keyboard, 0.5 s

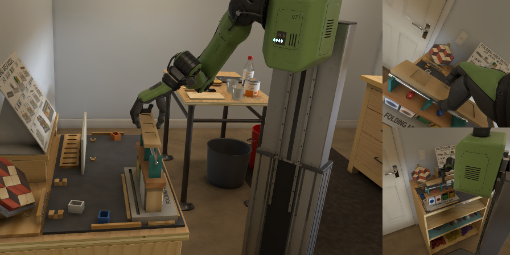R -99 447 1231, -5 100 -4, -97 -6 -22, 44, tips 17 16 125, 21 75 125, 3 75 126, -10 40 66. Base. Camera 701, 3 34 94, 100 -8 0

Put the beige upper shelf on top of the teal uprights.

> d6 f17 s9 k1 q1 l2 x15
